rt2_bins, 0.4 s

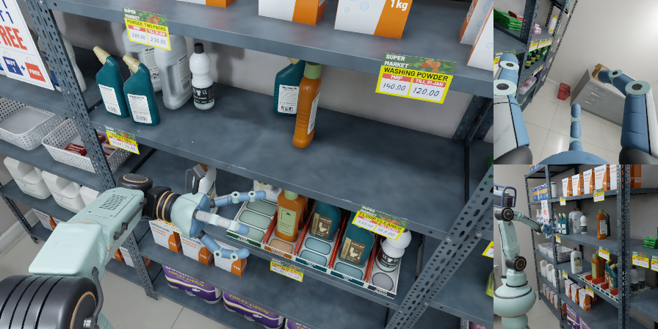R 256 -151 514, 5 -100 -1, -100 -5 -2, 107, tips 0 -95 141, 40 24 147, -37 22 147. Base. Camera -110 -317 1071, 66 30 -69, 41 -91 0

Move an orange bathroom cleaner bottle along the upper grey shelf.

0 128 128 128 128 128 128 62 128 128 128 128 128 128 128 128 128 148 181 128
